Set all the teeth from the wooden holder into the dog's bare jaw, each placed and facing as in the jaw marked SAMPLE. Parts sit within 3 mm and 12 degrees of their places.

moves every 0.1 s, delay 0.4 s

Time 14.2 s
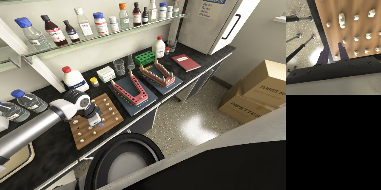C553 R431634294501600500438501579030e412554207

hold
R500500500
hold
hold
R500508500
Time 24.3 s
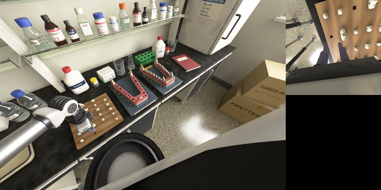C553 R421634288501600501439500579030e417552198

hold
R500503500
hold
hold
R501505501
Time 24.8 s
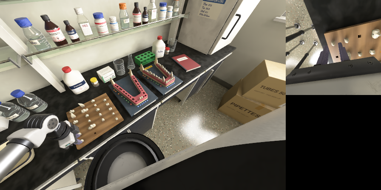C553 R410641278501600500439500579030e420556193

R501510501
R501513501
R500512500
R500510500
R500508500
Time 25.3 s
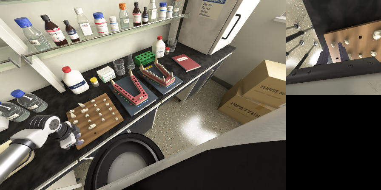C553 R410643278500600500439500579030e420557193

hold
hold
hold
R500500500500500500479
hold
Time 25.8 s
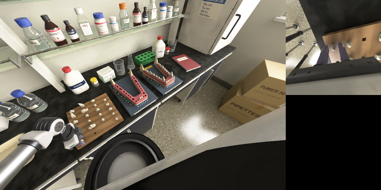C553 R410648278500600500439500579030e418559194

hold
hold
hold
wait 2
R500500500500500500497
R500500500500500500497
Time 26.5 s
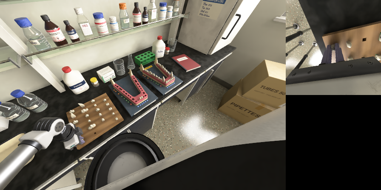C553 R410648278500600500439500579012e418559194

R500500500500500500497
R500500500500500500497
R500500500500500500497
R500500500500500500497
R500499500500500500497
R500492500500500500497
R500482500500500500497
R501471501500500500505
R503464502
R512464510
R523469520
R538482532
R548493541
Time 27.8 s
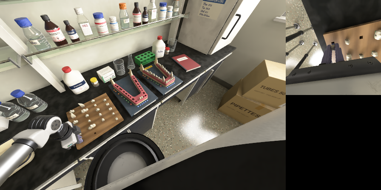C553 R411639279500600500439500579012e421554193

R554499545e469504554
R555500547e467515562
R555500547e471513570
R555500547
R555500546
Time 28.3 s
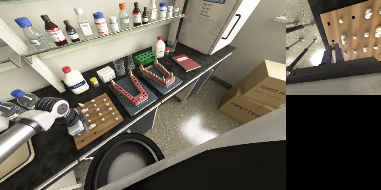C553 R427629292500600500439500579012e413548209

R555500546
R555500547
R555500547
R555500546
R552500543
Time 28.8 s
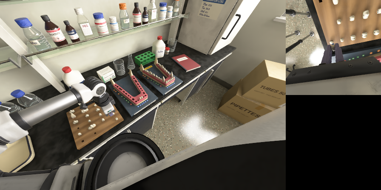C553 R456629318500600499439500579012e404550249

R543501536
R532502527
R518503515
R507503506
hold
